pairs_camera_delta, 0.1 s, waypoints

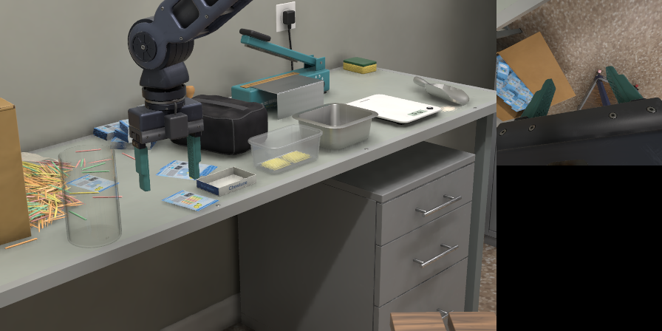R -128 18 1354, 3 94 34, 84 -21 51, 80. Camera 648, -3 -94 -35

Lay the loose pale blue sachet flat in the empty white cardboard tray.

position x=-3 y=-6 z=+48 rotation rx=+0.1 ry=+0.1 rz=+0.3
